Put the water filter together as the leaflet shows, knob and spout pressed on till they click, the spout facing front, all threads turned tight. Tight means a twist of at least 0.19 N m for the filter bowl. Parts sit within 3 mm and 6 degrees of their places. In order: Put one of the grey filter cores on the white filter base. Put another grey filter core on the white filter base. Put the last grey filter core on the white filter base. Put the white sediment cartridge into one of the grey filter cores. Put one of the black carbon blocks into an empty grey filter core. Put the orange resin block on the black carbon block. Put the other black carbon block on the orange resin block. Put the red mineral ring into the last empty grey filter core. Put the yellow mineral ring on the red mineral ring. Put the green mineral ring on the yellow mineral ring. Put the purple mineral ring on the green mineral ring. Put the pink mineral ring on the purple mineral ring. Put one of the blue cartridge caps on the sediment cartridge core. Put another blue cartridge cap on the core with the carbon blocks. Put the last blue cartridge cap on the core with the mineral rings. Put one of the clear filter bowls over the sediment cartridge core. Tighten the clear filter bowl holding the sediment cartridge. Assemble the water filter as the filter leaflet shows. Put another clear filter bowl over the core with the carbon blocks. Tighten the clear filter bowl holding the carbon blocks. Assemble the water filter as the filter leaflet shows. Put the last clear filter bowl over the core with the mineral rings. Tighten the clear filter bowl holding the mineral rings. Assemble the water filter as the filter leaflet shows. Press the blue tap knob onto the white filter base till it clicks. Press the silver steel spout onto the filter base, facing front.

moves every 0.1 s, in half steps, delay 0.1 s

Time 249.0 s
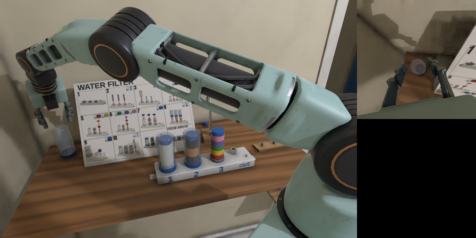C528 R383589427470585544583500556068e475514347

R500546500500500500500
R500530500
R500514500
hold
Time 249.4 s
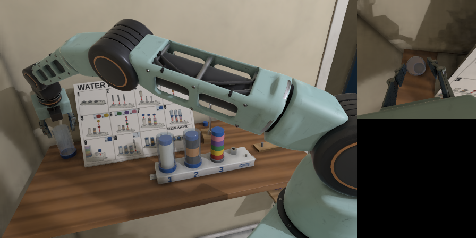C528 R383596427471585544583500556068e474517347

hold
hold
R500500500500500500480
hold
hold
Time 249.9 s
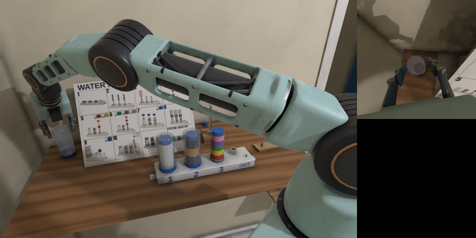C528 R383596427470585544583500556065e474517347

hold
hold
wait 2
R500500500500500500490
hold
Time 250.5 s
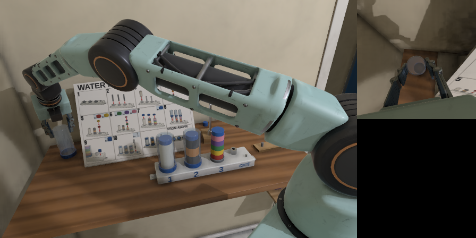C528 R383596427470585544583500556055e474517347

hold
hold
hold
R501478502
R502456499
